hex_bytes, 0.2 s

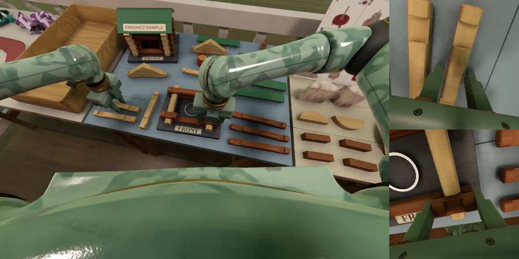R 54 427 212, 0 100 0, 99 0 -17, 59. L -302 467 300, 0 100 0, 25 0 97, 33. Base. Camera 1323, 0 92 39, 100 0 0

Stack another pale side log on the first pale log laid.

8008008008008008008DF7FF7F9807800800800FFF800800800
